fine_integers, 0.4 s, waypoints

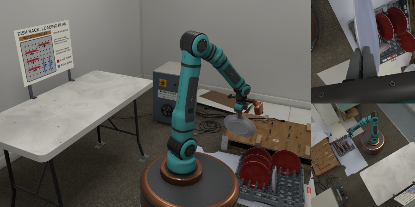R -95 -493 670, 2 -20 -98, 5 -98 20, 3. Base. Camera -659 1268 1574, 53 -74 -42, -81 -59 0
-9478,-49302,67001,29391,812,270,325,0,0,0

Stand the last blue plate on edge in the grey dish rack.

-22691,-56457,58280,29898,-6658,-126,13,2,1,2
